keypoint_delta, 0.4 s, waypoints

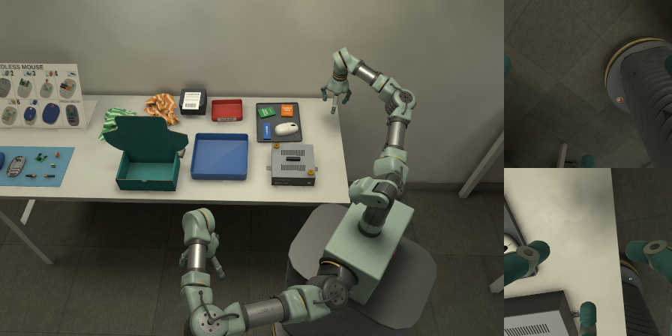R 348 1248 1292, 0 100 0, 74 0 -67, 79, tips 0 -47 147, 41 24 147, -41 24 147. L -161 1239 559, 0 100 0, 33 0 94, 142, tips 0 82 147, 71 -41 147, -71 -41 147. Base. Camera 1413, -1 80 60, 100 1 0

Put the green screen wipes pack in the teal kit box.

R501501501496499502502499496t500500500i500500500m500500500 L500500500 B606554500
